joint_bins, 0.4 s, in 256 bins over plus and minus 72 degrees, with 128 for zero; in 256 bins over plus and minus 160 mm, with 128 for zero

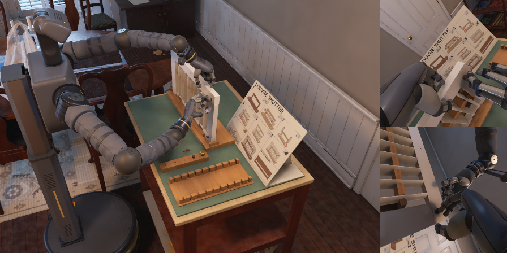R joints 64 68 -90 106 -89 -45 111, 619 -263 268, 100 0 -3, 3 71 71, 23, tips 15 28 125, 23 67 125, 6 66 126, -10 40 66, -21 39 59. L joints 102 -13 -85 46 75 -66 36, 639 -186 318, 5 -2 -100, -89 45 -5, 21, tips 15 -23 124, 15 -76 126, 6 -43 74, -10 -40 66, -22 -39 59. Torso joints 733. Base. Camera 47 -1435 1191, 30 72 -63, 92 -39 -1

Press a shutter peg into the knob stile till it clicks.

127 130 128 130 126 127 129 63 128 128 128 128 128 128 128 128 128 128 128 128 128 128 128 128 128 128 127 128 128 128 17 128 128 128 128 131 127 128 128 128 128 128 128 128 128 128 128 128 128 128
